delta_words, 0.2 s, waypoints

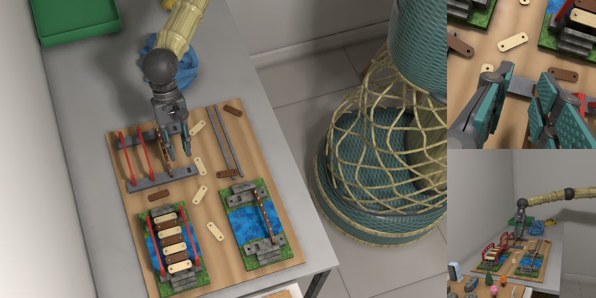R -94 1387 765, 17 85 -50, -95 0 -31, 28. Camera 2299, 1 88 48, 100 -2 0

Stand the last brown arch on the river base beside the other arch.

R left 32 down 3 away 22 tipaway 1 tipleft 1
